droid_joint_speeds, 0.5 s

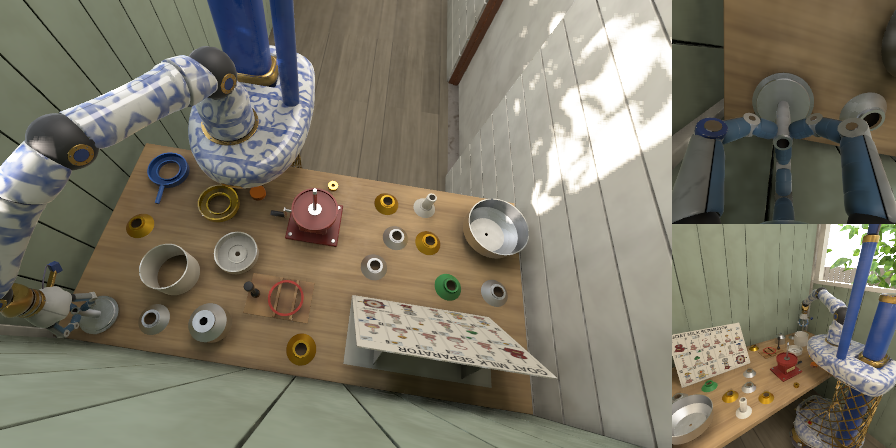R joints 26 70 2 52 -2 58 -99, 620 -267 80, -1 1 -100, 28 96 0, 14, tips 0 -16 131, 13 7 131, -13 7 131. Torso joints 573. Base. Camera 622 351 942, -39 0 -92, -16 99 6

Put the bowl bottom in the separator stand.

[-0.03, -0.35, 0.01, 0.29, 0.00, 0.06, 0.04, 1.00, 0.000, 0.008, -0.003, -0.006, -0.004, -0.004, 0.008, -0.003, -0.006, 0.000, 0.000, 0.000, 0.000]
